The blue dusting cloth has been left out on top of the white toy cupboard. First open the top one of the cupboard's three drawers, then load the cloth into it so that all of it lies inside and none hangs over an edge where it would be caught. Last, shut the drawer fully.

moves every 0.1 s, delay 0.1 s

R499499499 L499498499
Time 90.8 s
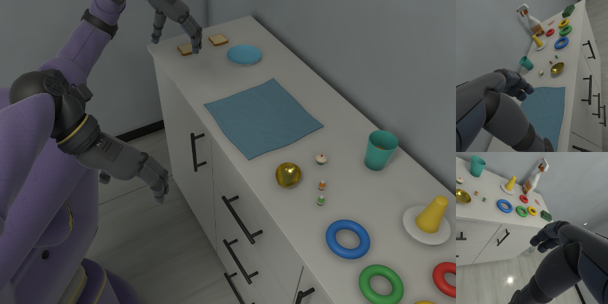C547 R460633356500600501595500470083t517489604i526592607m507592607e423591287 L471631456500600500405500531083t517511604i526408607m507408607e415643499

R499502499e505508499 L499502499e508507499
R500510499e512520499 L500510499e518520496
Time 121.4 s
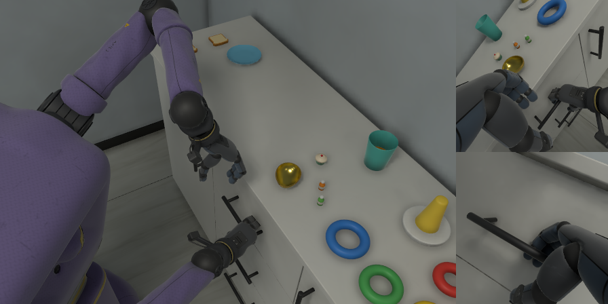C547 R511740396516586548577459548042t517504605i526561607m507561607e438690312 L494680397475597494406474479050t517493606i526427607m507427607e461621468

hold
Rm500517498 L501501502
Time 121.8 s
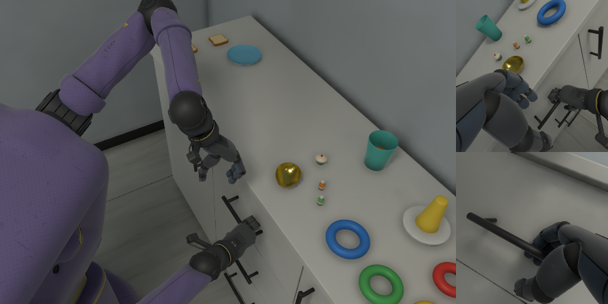C547 R511741396519583552577454545032t517516606i526563606m507563606e437693313 L493680397475597494406474479050t517493606i526427607m507427607e461620468

hold
Rm500519498
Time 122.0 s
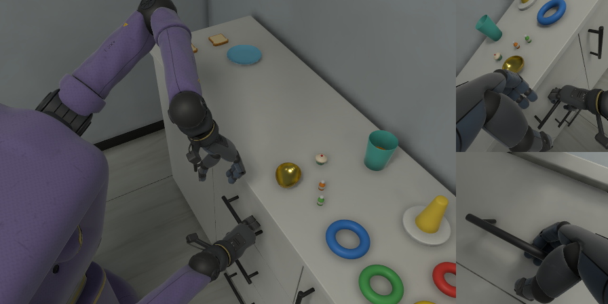C547 R511741397522582553577452542032t517516605i526563606m507563606e435696313 L493680397475597494406474479050t517493606i526427607m507427607e461620468

R500500501500500500500
hold
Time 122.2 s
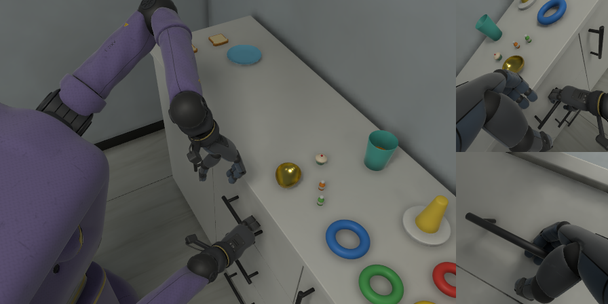C547 R511742397523581554576450542033t517516605i526564606m507564606e434697313 L493680397475597494406474479050t517493606i526427607m507427607e461620468

Rm500516498
Rt500502500i500499500m500508499
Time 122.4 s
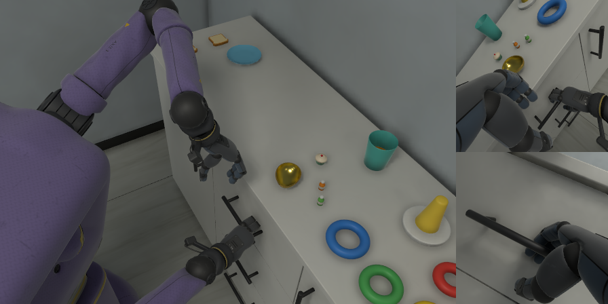C547 R511743397528579554574446540035t517516605i526566606m507566606e431701314 L494681397475597494406474479050t517493606i526427607m507427607e461620468

R497495500t499500500i500498500m500506500 L500499501
R495493498
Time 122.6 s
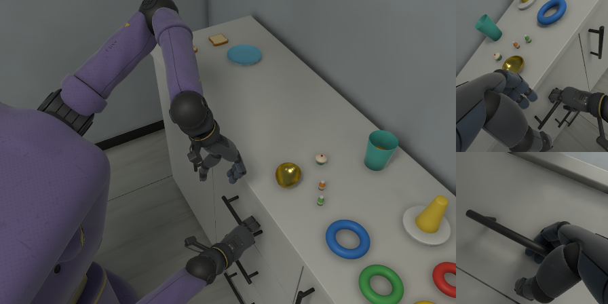C547 R511743397527579554574447541034t517516605i526566606m507566606e432700314 L494680397475597494406474479050t517493606i526427607m507427607e461620468

R495487498m500505500
R495482498t500499500
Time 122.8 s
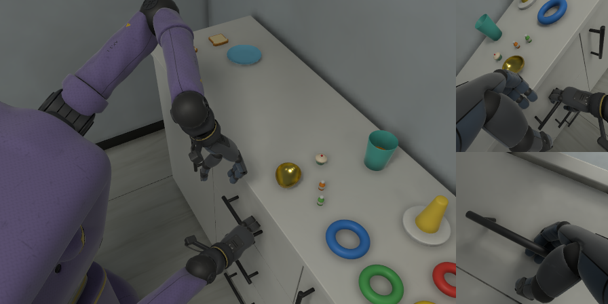C547 R511742397525580554575449541035t517516605i526567606m507567606e432701311 L494681397475597494406474479050t517493606i526427607m507427607e461621468

R495481498e507492489
R496483498m500499500e509490490 L498498499
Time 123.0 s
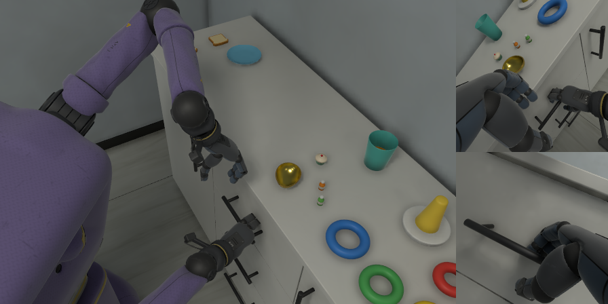C547 R510738397524581554576450542036t517516605i526567606m507567606e432701310 L494681397475597494406474479050t517493606i526427607m507427607e461620468

R497482499m500498500
R498482499
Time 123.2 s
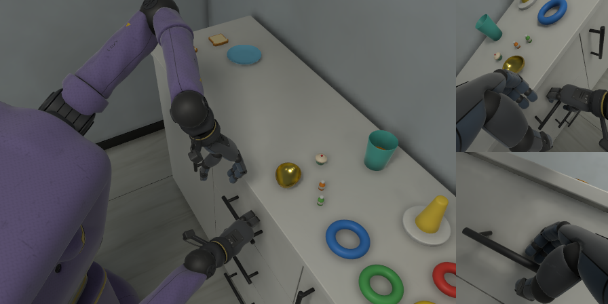C547 R510735396524581554576450542036t517516605i526567606m507567606e434699308 L494681397475597494406474479050t517493606i526427607m507427607e461620468

R499483499m500499500
R498485499m500499500
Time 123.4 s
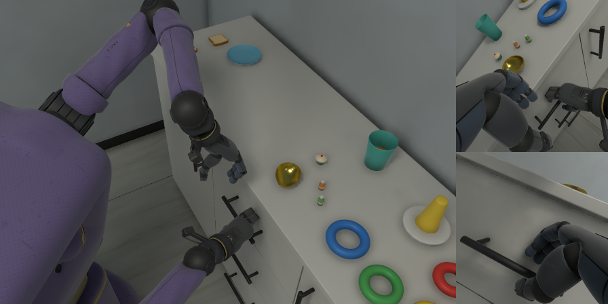C547 R510730396523581554576450542034t517516605i526565606m507565606e435698306 L494681397475597494406474479050t517493606i526427607m507427607e461620468

R498491499
hold
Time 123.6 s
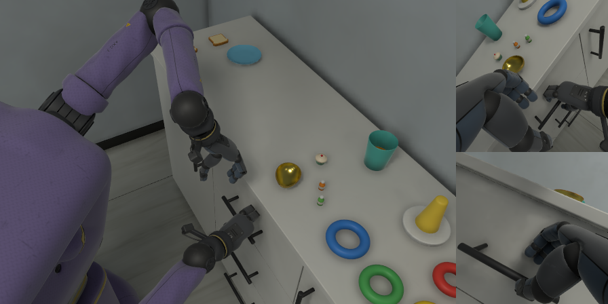C547 R510728396523581554576451542034t517516605i526565606m507565606e435697305 L494681397475597494406474479050t517493606i526427607m507427607e461620468

hold
hold
hold
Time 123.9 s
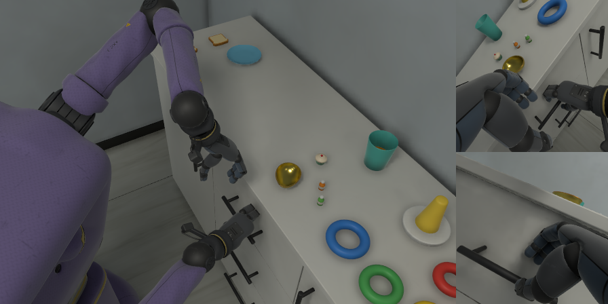C547 R510728396523581554576451542033t517516605i526565606m507565606e435697305 L494681397475597494406474479050t517493606i526427607m507427607e461620468

R498497500
R497497500
hold
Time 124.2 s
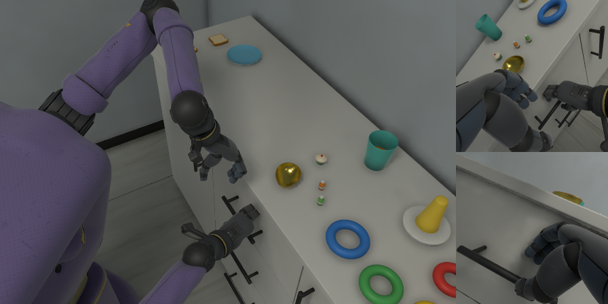C547 R509727396523581554576451542033t517516605i526565606m507565606e435697305 L494681397475597494406474479050t517493606i526427607m507427607e461620468

hold
R499498499
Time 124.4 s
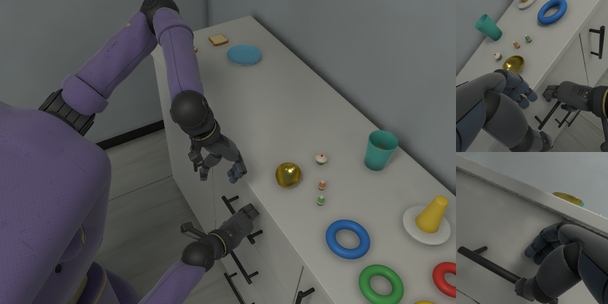C547 R509727396523581554576451542033t517516605i526565606m507565606e435697305 L494681397475597494406474479050t517493606i526427607m507427607e461620468

hold
R497495496499499501500t500488500i500512500m500512500
R494491490498498503500
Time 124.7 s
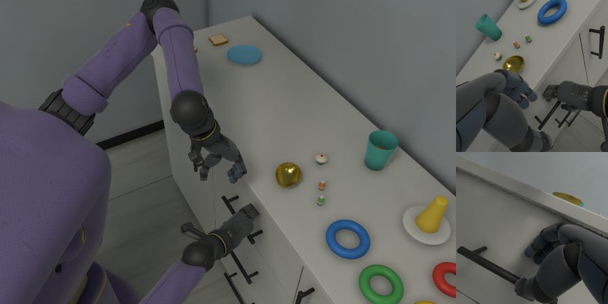C547 R509727396523581554576451542034t517515606i526565606m507565606e435697305 L494681397475597494406474479050t517493606i526427607m507427607e461620468

R491485482497496504500
R487480475495493506500e517469464
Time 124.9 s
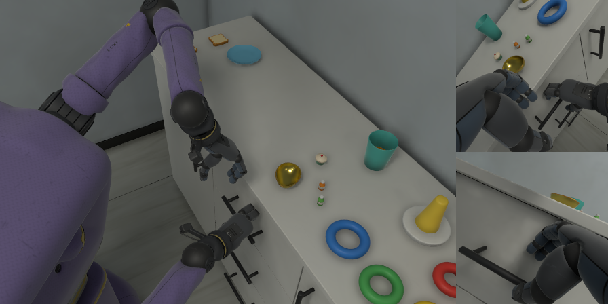C547 R507724392518583552576455546054t517505606i526575606m507575606e438694298 L494681397475597494406474479050t517493606i526427607m507427607e461620468

R485477471494492507500e517460461
R484476470494492507500
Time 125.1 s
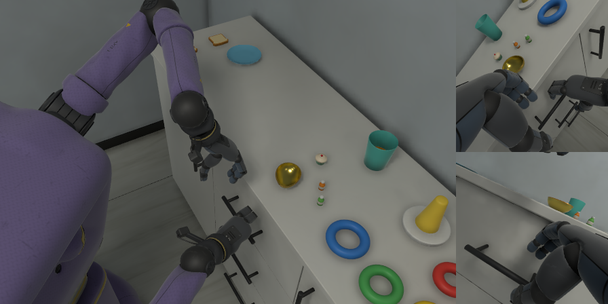C547 R505720387513586550576459551056t517504606i526576606m507576606e440690294 L494681397475597494406474479050t517493606i526427607m507427607e461620468

R484475470494492508500
R485476470494492508500
